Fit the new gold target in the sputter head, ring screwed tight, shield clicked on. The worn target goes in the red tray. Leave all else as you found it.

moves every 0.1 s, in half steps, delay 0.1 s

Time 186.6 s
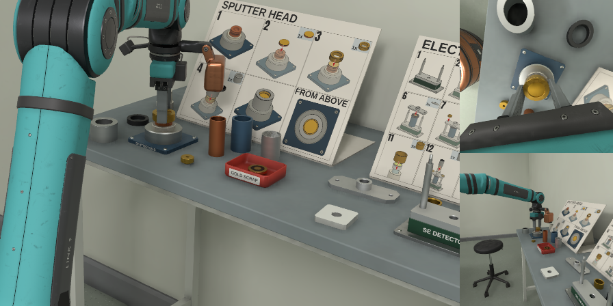C522 R472641633500600500515500599047

R501496497500642500500
R499496498500642500500
R499496498500642500500
R499496498500636500500
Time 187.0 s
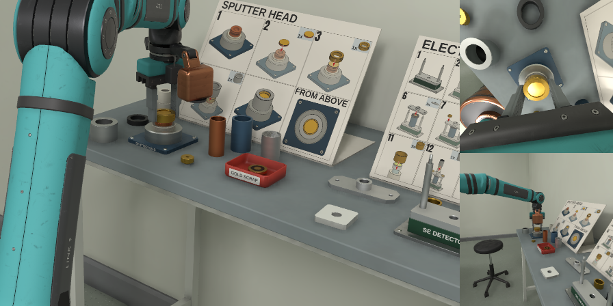C522 R472641633500600500584500555047

R501496497500596500500
R500496496500552500500
hold
hold
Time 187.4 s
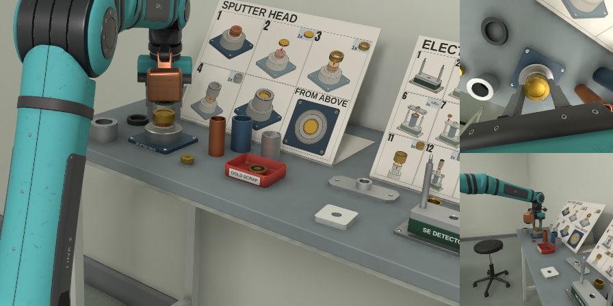C522 R472641633500600500600500505047

hold
hold
R500496496500500500510
R498496496500500500509
hold
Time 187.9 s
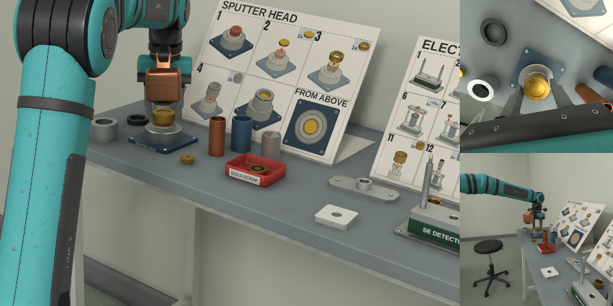C522 R473641633500600500600500504057

R499496498
R502496499500474500500
R501496497500430500500
R501498497500388500500
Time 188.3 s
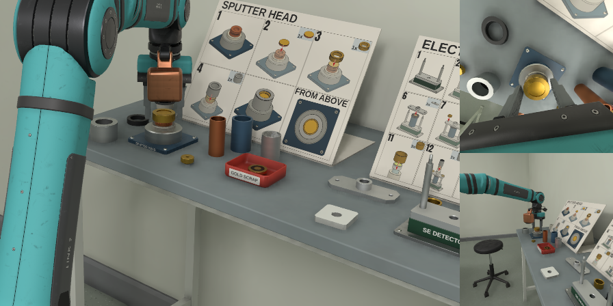C522 R473641633500600500599500511056

R499498498500366500500
R499496498500360500500
R499496498500358500500
R499496498502358499500
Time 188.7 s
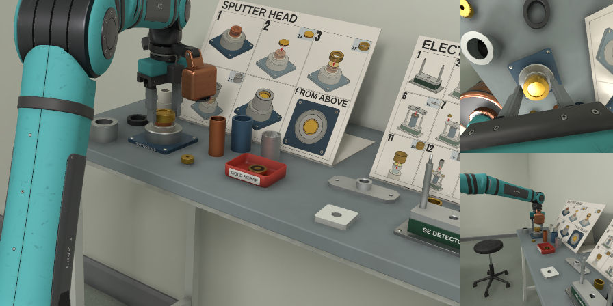C522 R473641633500600499564501577056

R499496498502356499500
R500496496502356499500
R500496496500358500500
R501498497500358500500
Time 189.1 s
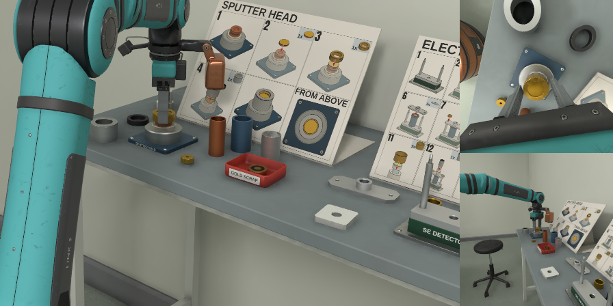C522 R472641633500600500486500599056

R499498498500358500500
R499498498500356500500
R498496496501358502500
R501496497501358502500
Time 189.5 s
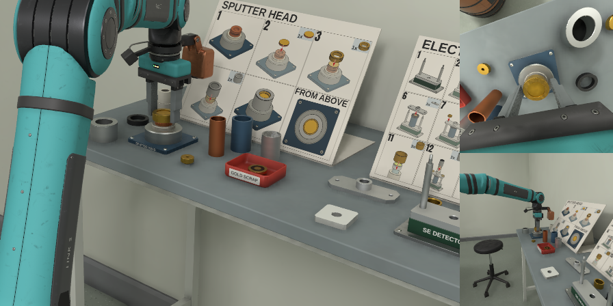C522 R472641633500600499417501556056

R501496497501358502500
R501496497502356499500
R499496498502356499500
R499496498500358500500
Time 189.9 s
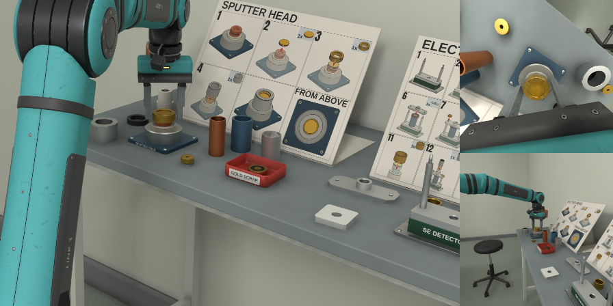C522 R472641633500600500403500476056

R501498497500358500500
R501498497498358501500
R500496496500358500500
R498496496500358500500
